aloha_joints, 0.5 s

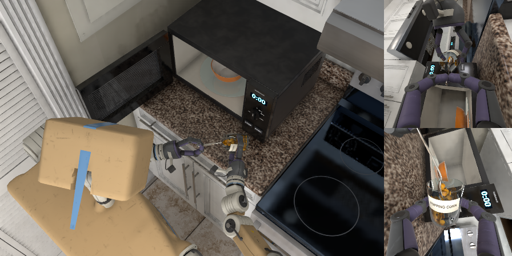R joints 41 22 -90 88 37 -15 59, 511 -1 1044, 80 60 -4, 18 -17 97, 56, tips 0 -42 146, 0 30 146. L joints 2 24 -35 91 -4 26 20, 435 82 1033, 68 -70 20, 14 -14 -98, 0, tips 0 8 130, 0 -6 130. Torso joints 627. Camera -84 -377 2183, 39 39 -83, 66 -75 -4
[0.033, 0.415, -0.613, 1.582, -0.078, 0.452, 0.342, 0.00, 0.000, 0.008, 0.130, 0.000, -0.006, 0.130, 0.710, 0.382, -1.573, 1.528, 0.650, -0.257, 1.026, 0.44, 0.000, -0.042, 0.146, 0.000, 0.030, 0.146, 0.627]

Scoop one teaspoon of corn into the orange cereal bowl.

[-0.016, 0.460, -0.592, 1.645, -0.073, 0.453, 0.355, 0.00, 0.000, -0.003, 0.123, 0.000, 0.014, 0.114, 0.719, 0.403, -1.554, 1.495, 0.614, -0.219, 1.086, 0.33, 0.000, -0.015, 0.140, 0.000, -0.006, 0.132, 0.628]
